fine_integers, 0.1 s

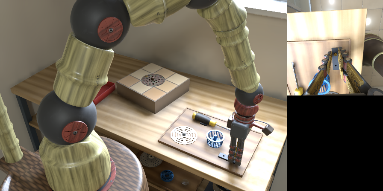R 508 -263 37, 0 0 -100, -100 -2 0, 18. Base. Camera -290 -450 849, 66 48 -57, 57 -82 -3
50827,-26252,3708,-22451,21962,-7,1751,0,0,0

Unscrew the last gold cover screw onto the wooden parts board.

50857,-26117,6511,-22185,22180,-110,1749,3,3,1
